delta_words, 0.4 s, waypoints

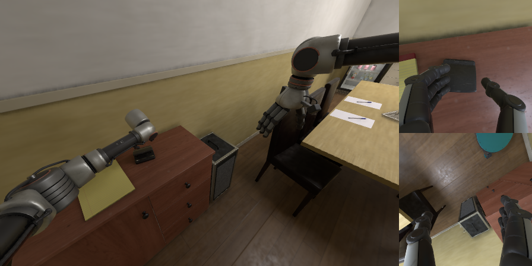R 295 292 432, 0 100 0, -98 0 -18, 126, tips 0 -75 145, 23 74 147, 0 74 147, -23 74 147. L -312 521 632, -21 87 45, 90 0 43, 60, tips 0 40 145, 23 -38 147, 0 -38 147, -23 -38 147. Base. Camera 646, 0 59 81, 100 0 0

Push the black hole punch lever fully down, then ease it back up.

R right 0 L right 3 down 27 near 1 tipaway 0 open 1t500500500i500500500m500500500r500500500 B500500500
